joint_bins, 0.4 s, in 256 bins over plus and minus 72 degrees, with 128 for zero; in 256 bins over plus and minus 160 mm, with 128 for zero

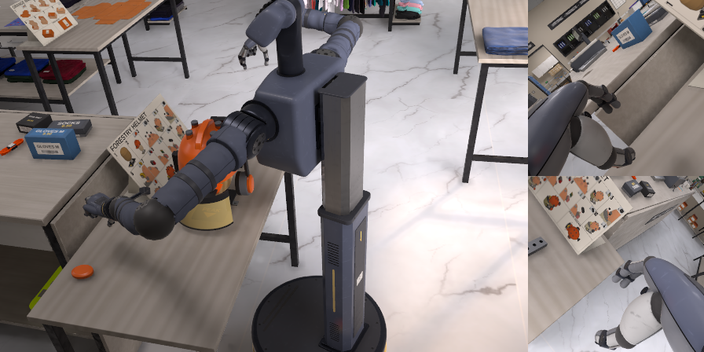R joints 103 83 -97 88 114 -66 -38, 509 -461 325, 0 1 -100, 76 65 1, 72, tips 15 3 125, 24 91 126, 6 90 125, -10 41 66, -21 39 60. L joints 13 82 -43 108 -12 -16 93, 535 410 162, 45 -7 -89, -88 11 -46, 61, tips 15 -11 125, 23 -87 126, 6 -87 125, -10 -40 65, -21 -39 59. Torso joints 737. Base. Camera -659 1126 1163, 49 -65 -58, -83 -54 -9

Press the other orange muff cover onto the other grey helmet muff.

128 128 128 128 128 128 128 192 128 128 128 128 128 128 128 128 128 128 128 128 128 128 128 106 132 137 124 71 132 135 198 128 130 127 128 127 128 128 128 128 128 128 128 128 128 128 128 128 128 128
